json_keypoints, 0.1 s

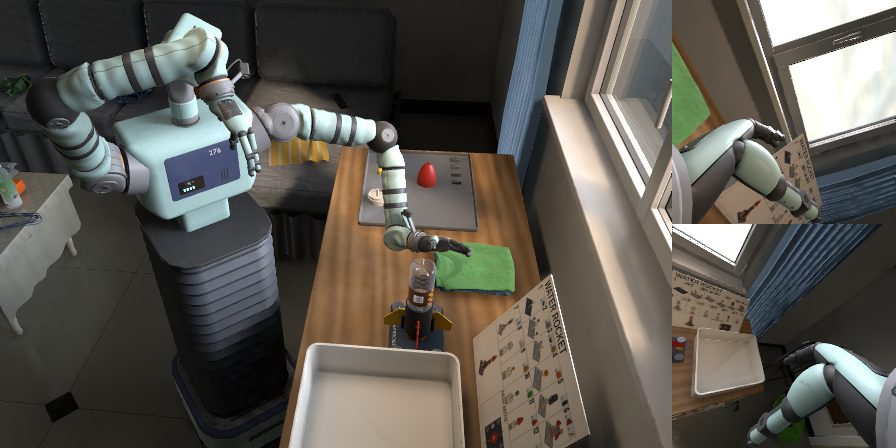R 405 -10 644, 0 0 -100, 100 0 0, 81, tips 13 -10 103, 18 89 104, 3 90 105. L 489 495 217, 83 -33 46, -47 -86 23, 81, tips 13 10 103, 18 -88 105, 4 -89 105. Base. Camera 1295 -353 1242, -66 40 -63, 54 84 -2
{"right": {"points": [404.8, -9.5, 764.2, 354.4, -9.7, 644.3, 455.0, -9.7, 644.2], "thumb": [12.6, -10.4, 103.3], "index": [17.8, 89.0, 104.3], "middle": [3.4, 89.6, 105.3]}, "left": {"points": [390.2, 534.5, 161.8, 466.0, 452.0, 228.0, 512.8, 538.1, 205.2], "thumb": [12.7, 10.2, 103.3], "index": [18.3, -87.7, 104.7], "middle": [3.5, -88.5, 105.2]}, "base": [0.0, 0.0, 0.000]}

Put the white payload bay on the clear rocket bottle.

{"right": {"points": [404.5, -10.3, 764.1, 354.2, -10.4, 644.1, 454.8, -10.4, 644.1]}, "left": {"points": [356.7, 537.3, 175.9, 454.5, 485.3, 244.1, 477.4, 575.5, 205.9], "thumb": [13.0, 11.0, 103.5], "index": [18.2, -87.9, 104.8], "middle": [3.6, -88.7, 105.1]}}
